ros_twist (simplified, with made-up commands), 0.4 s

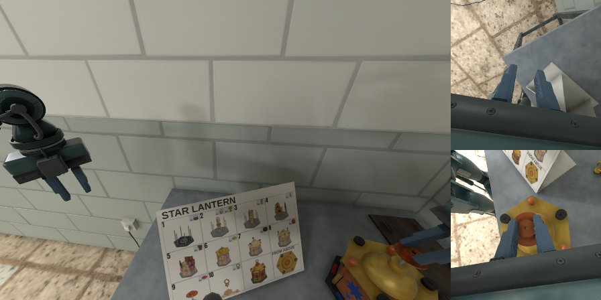R 261 -426 257, 14 60 -79, 97 -22 0, 24. L 411 335 336, 0 1 -100, 62 -78 0, 28. Base. Camera 119 -6 619, 85 -6 -53, -7 -100 0

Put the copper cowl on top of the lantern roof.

right_twist: {linear: {x: 0.002, y: -0.005, z: -0.018}, angular: {x: 0.00, y: 0.00, z: 0.00}}
right_gripper: {position: 0.018}
left_twist: {linear: {x: 0.000, y: 0.000, z: 0.000}, angular: {x: 0.00, y: 0.00, z: 0.00}}
left_gripper: {position: 0.028}
cmd_vel: {linear: {x: 0.000, y: 0.000}, angular: {z: 0.000}}
